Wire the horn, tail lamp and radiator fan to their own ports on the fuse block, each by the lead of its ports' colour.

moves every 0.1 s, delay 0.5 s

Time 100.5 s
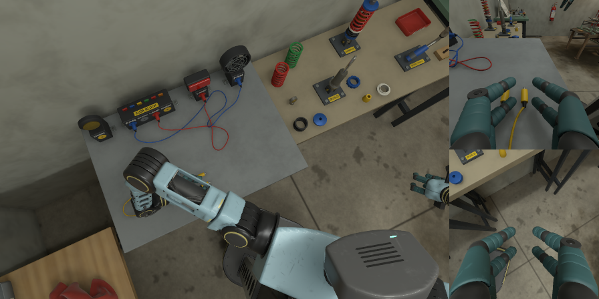C575 R672745289505589545599500489025t519479631i519521631m481521631r481479631e687687191 L476770288585539537540500408024t519520631i519480631m481480631r481520631e451677284

hold
hold
Lm500509500r500490500
hold
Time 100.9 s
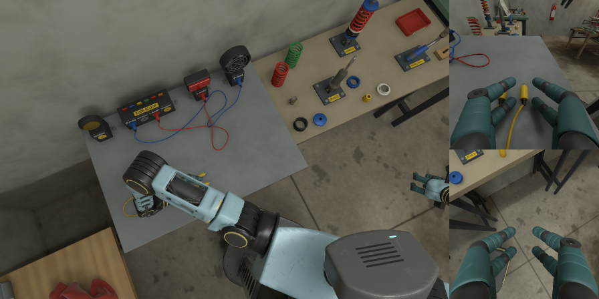C575 R672745289505589545599500489025t519479631i519521631m481521631r481479631e687687191 L477774288585539537540500408024t519520631i519480631m481480631r481520631e450680283

Lm500510500r500490500
Lm500509499r500492499
Lr500494499
Lm500507498r500494498
Lm500510497r500490497
Lm500513496r500487495
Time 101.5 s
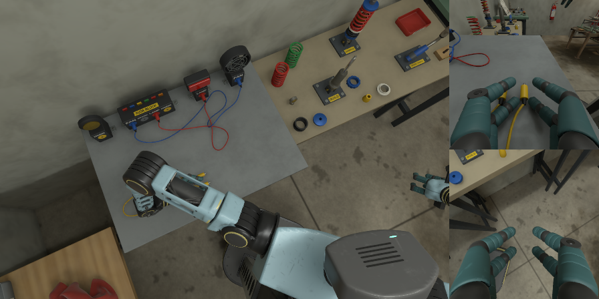C575 R672745289505589545599500489025t519479631i519521631m481521631r481479631e687687191 L477774288585539537540500408024t519520631i519480631m481486631r481513631e450680282

Lm500514495r500485494
Lm500515494r500484493
Lm500516492r500484492
hold
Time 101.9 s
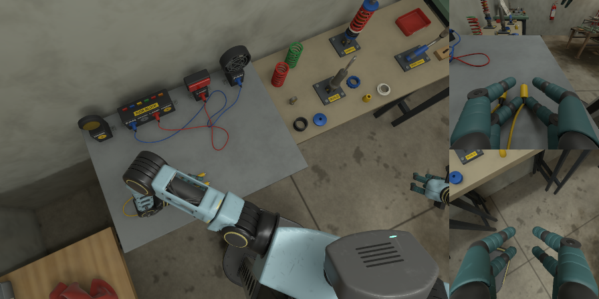C575 R672745289505589545599500489025t519479631i519521631m481521631r481479631e687687191 L477774288585539537540500408024t519520631i519480631m481490631r481510631e450680283

hold
L501496499
L500491499
L498480499500497500500
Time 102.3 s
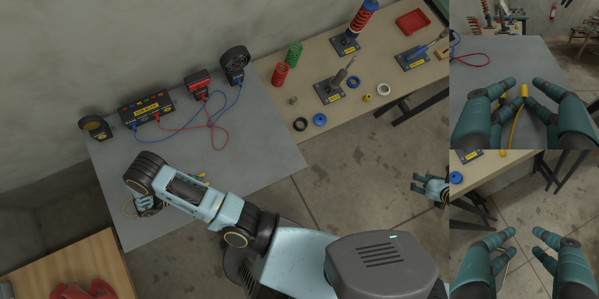C575 R672745289505589545599500489025t519479631i519521631m481521631r481479631e687687191 L477774288585539537540500408024t519520631i519480631m481491632r481510632e450680283

L493470500500494500500
L480464504500488500500
L466464508501483499500
L453474511501479499500
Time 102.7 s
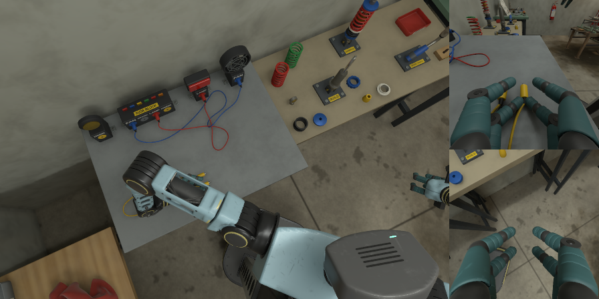C575 R672745289505589545599500489025t519479631i519521631m481521631r481479631e687687191 L477773288585539537540500408024t519520631i519480631m481492631r481510632e450680283

L445485513501476499500
L442494513501473499500
L442497514502471499500
L444499513502470499500
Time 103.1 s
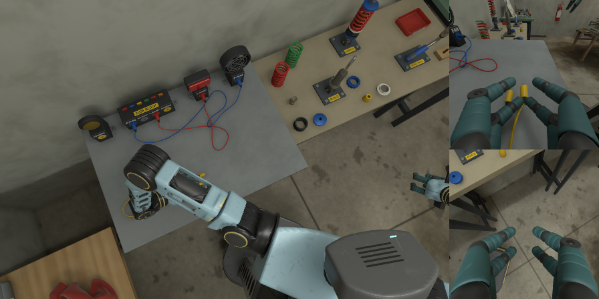C575 R672745289505589545599500489025t519479631i519521631m481521631r481479631e687687191 L473764288581539543547500412024t519520631i519480631m481492631r481510632e452674285

L445499513502470499500
L446500513502469499500
L447500513502469500500
L447500513501468500500
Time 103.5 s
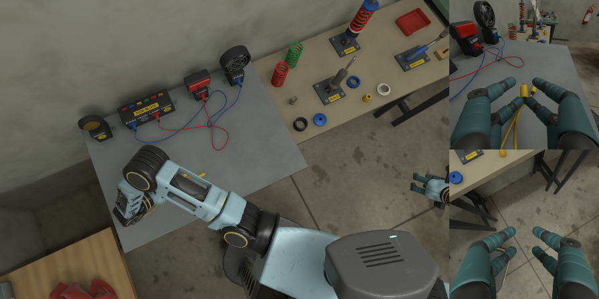C575 R672745289505589545599500489025t519479631i519521631m481521631r481479631e687687191 L456759293568539563568499427024t519520631i519480631m481492631r481510632e452673284

L447500513501468500500
L446499514501469500500
L445499514502469500500
L445499515502469500500
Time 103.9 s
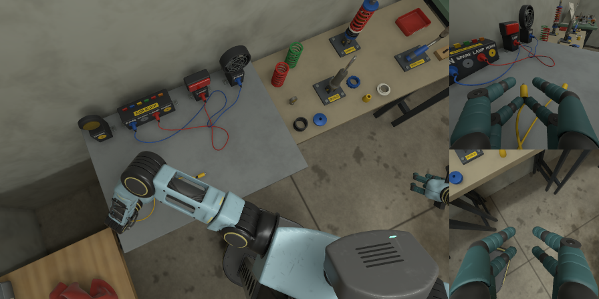C575 R672745289505589545599500489025t519479631i519521631m481521631r481479631e687687191 L438759298545537582588500452024t519520631i519480631m481492631r481510632e450677281

L444500515501470500500
L442500516501471500500
L442501517501473501500
L446505520501475501500
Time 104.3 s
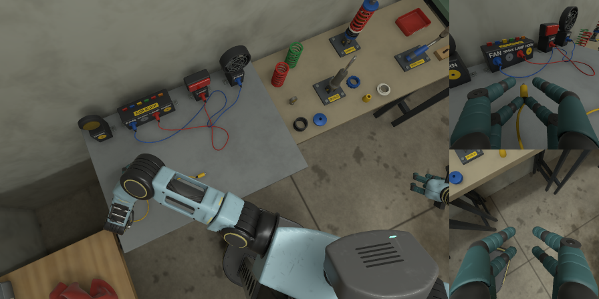C575 R672745289505589545599500489025t519479631i519521631m481521631r481479631e687687191 L420759303515536592599500484024t519520631i519480631m481492631r481510632e449679280

L454510522501479501500
L467513522501484500500
L478513521500489500500
L487510518
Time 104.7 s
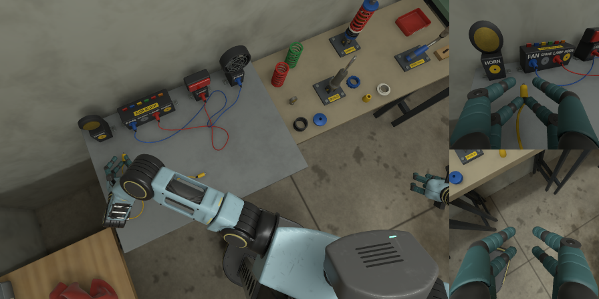C575 R672745289505589545599500489025t519479631i519521631m481521631r481479631e687687191 L402759308486535593599500515024t519520631i519480631m481492631r481510632e449679280

L492506515
L495502512
L496500508
L497500506
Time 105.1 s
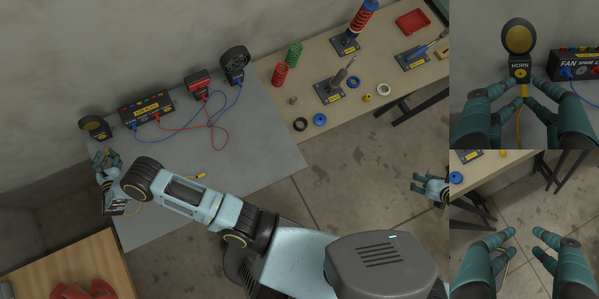C575 R671745289505589545599500489025t519479631i519521631m481521631r481479631e687687191 L387762315467534588593500535024t519520631i519480631m481492631r481510632e448681279

L498500504
hold
hold
L500499500
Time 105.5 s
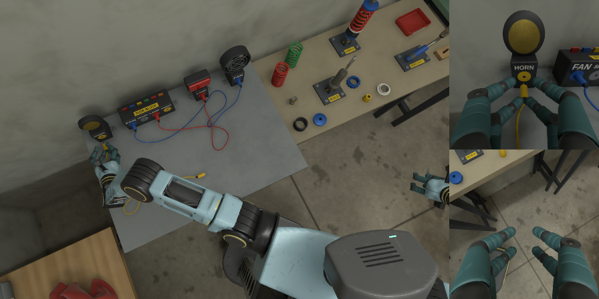C575 R671745289505589545599500489025t519479631i519521631m481521631r481479631e687687191 L384765320463534587592500539024t519520631i519480631m481492631r481510632e448683278

hold
hold
L500499502
L500498504
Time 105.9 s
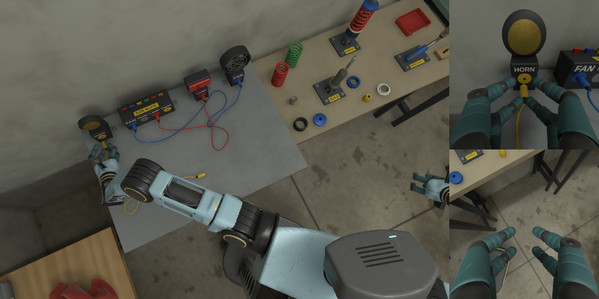C575 R671745289505589545599500489025t519479631i519521631m481521631r481479631e687687191 L383765322463534586592500539024t519520631i519480631m481492631r481510632e448684278

L499498506
L499499506
L499499506
L499499505501499500500
L498499504
L498499504
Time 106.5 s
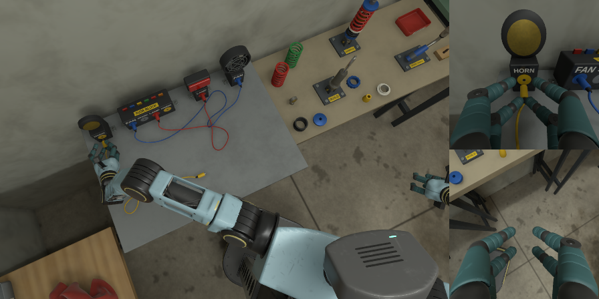C575 R671745289505589545599500489025t519479631i519521631m481521631r481479631e687687191 L383765323463534586592500539024t519520631i519480631m481492631r481510632e448684278

L498499504
L498499505
L497500506
L497500507
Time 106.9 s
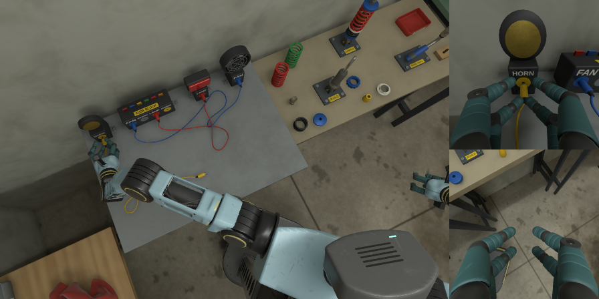C575 R671745289505589545599500489025t519479631i519521631m481521631r481479631e687687191 L383765325463534586592500539024t519520631i519480631m481492631r481510632e448684278

L496500510m500502499r500495498
L495500512m500503498r500492497
L494500513m500505497r500489496
Lm500508496r500487494
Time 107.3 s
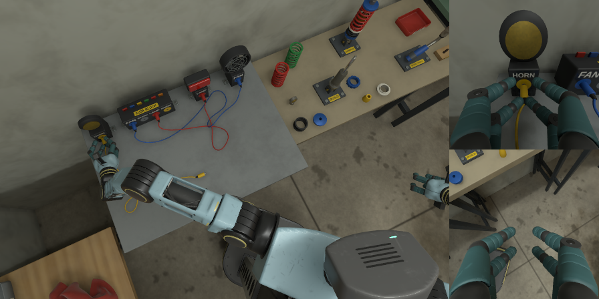C575 R672745289505589545599500489025t519479631i519521631m481521631r481479631e687687191 L382765326462534586592500540024t519520631i519480631m481492631r481510631e448684278

L497500506m500510496r500486494
L499500501m500513496
L500500499
L501500497
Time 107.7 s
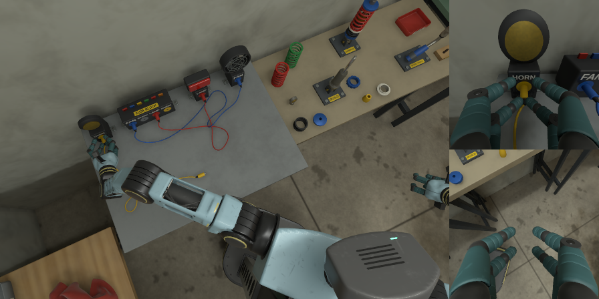C575 R672745289505589545599500489025t519479631i519521631m481521631r481479631e687687191 L381765328462534586592500540024t519520631i519480631m481491631r481509631e448685278

L502499497
L502499497
L502499497m500505498r500495498
Lm500507497r500493498
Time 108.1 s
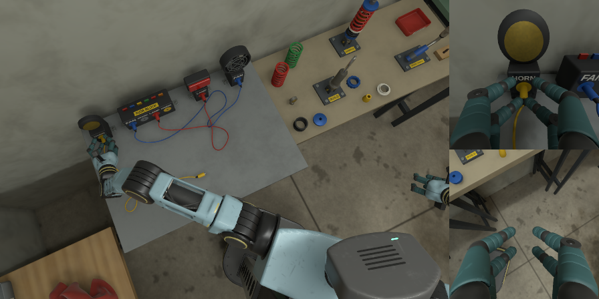C575 R672745289505589545599500489025t519479631i519521631m481521631r481479631e687687191 L381765328463535586592500540024t519520631i519480631m481491630r481509630e448685278

Lm500510495r500491497
Lm500512494r500488495
Lm500514493r500486494
Lm500516492r500485492
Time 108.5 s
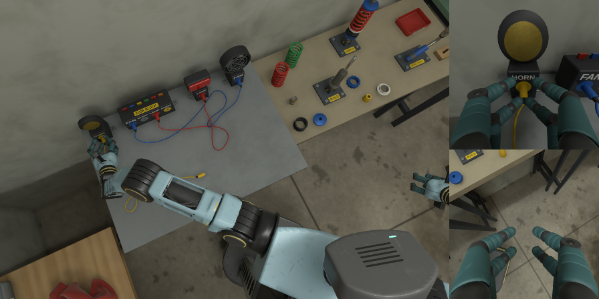C575 R671745289505589545599500489025t519479631i519521631m481521631r481479631e687687191 L381765328462534586592500540024t519520631i519480631m481491631r481509631e448684278

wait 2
L502496496m500487500r500515500
L504492493500501500500m500484499r500517499
L512485485500504500500m500483499r500519499
L521479477500509500500m500492500r500507500
L533478472500515500500m500500501r500500501
L543480470499521500500m500504501r500496501
L550487473499526500500
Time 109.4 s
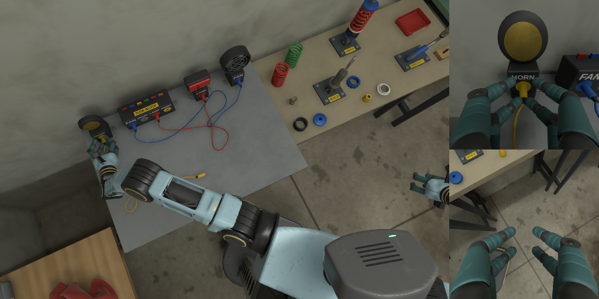C575 R671745289505589545599500489025t519479631i519521631m481521631r481479631e687687191 L382764327463534586592500540024t519520631i519480631m481488631r481512631e448684278

L553492476499530500500m500502500
L554497479499532499500
L553499481499533499500
L552500482499533499500
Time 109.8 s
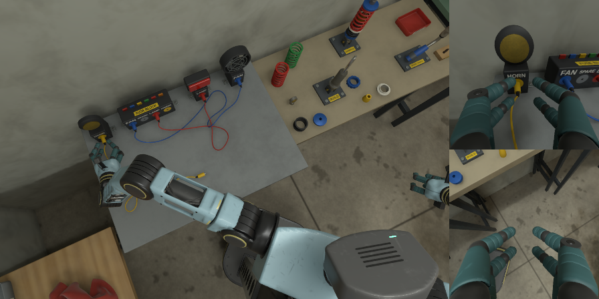C575 R671745289505589545599500489025t519479631i519521631m481521631r481479631e687687191 L389759320471534590595500530024t519520631i519480631m481477631r481523631e449679280

L551500483499534499500
L551501483499534500500
L550501484499534500500
L551501484499534500500
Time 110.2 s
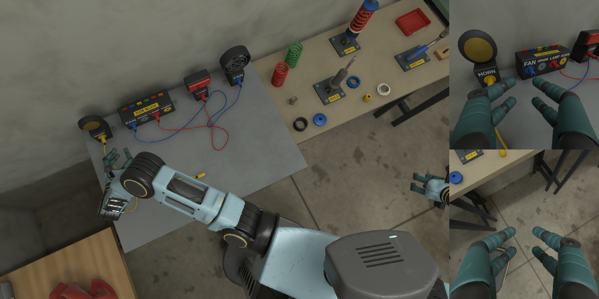C575 R672745289505589545599500489025t519479631i519521631m481521631r481479631e687687191 L406756313500536593600501500024t519520631i519480631m481479631r481521631e450676281

L551500484499534500500
L552500484499533500500
L554500484499533500500
L556502483499532500500
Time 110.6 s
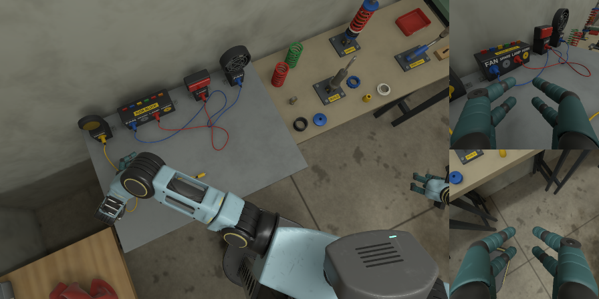C575 R671745289505589545599500489025t519479631i519521631m481521631r481479631e687687191 L423756308533537587594500465024t519520631i519480631m481479631r481521631e449677281

L557504483499531501500e509490513
L555508484500527501500
L549512487500523501500
L539515491500516500500
